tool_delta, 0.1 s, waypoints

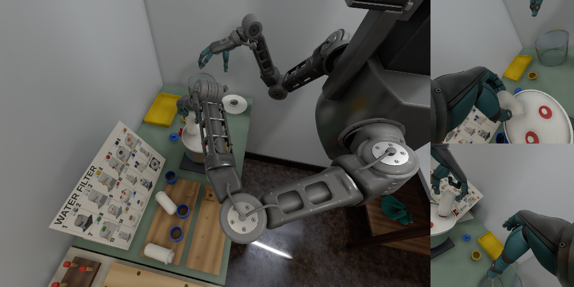R 11 524 774, -25 97 -4, -95 -25 -16, 96, tips 15 -12 123, 21 106 124, 4 106 125, -13 107 122. L -76 580 525, 0 100 0, 75 -1 -66, 46, tips 15 -16 124, 24 -77 125, 6 -77 126, -10 -40 66. Base. Camera 1638, 3 82 57, 100 -3 0

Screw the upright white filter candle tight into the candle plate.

R501500500501500500500t500500500r500500500 L500500499500500455493t500496500i500503500m500503500r500500500 B500500500
